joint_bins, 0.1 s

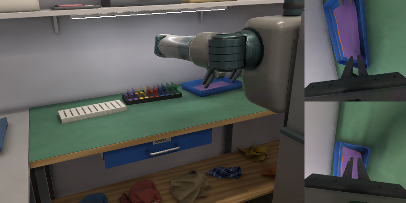R joints 73 53 -83 114 -132 70 -29, 687 -272 59, 57 5 -82, -82 -8 -57, 16. L joints 86 5 -100 97 50 -87 12, 667 -75 60, 57 6 -82, -82 -7 -57, 16. Torso joints 651. Base. Camera -659 789 534, 87 -35 -34, -39 -92 -4

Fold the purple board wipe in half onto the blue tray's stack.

130 130 129 132 130 131 129 32 130 128 130 131 130 125 129 32 128 128 128 128
